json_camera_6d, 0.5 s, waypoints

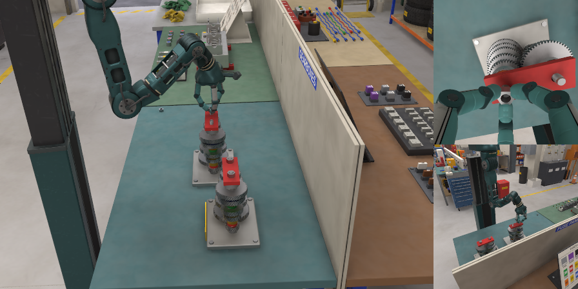R -19 -126 1585, 3 86 50, -69 38 -62, 13, tips 0 -15 152, 13 8 152, -13 7 152. Base. Camera 914, -4 -87 -50
{"arm": {"position": [-0.019, -0.126, 1.585], "rotation": [0.727, 0.324, -0.606, -0.686, 0.385, -0.617], "gripper": 0.013, "thumb": [0.000, -0.015, 0.152], "index": [0.013, 0.008, 0.152], "middle": [-0.013, 0.007, 0.152]}, "base": [0.000, 0.000, 0.000]}

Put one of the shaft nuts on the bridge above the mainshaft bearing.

{"arm": {"position": [-0.018, -0.121, 1.588], "rotation": [0.727, 0.323, -0.606, -0.686, 0.385, -0.617], "gripper": 0.014, "thumb": [0.000, -0.016, 0.151], "index": [0.014, 0.008, 0.152], "middle": [-0.014, 0.008, 0.152]}, "base": [0.000, 0.000, 0.000]}
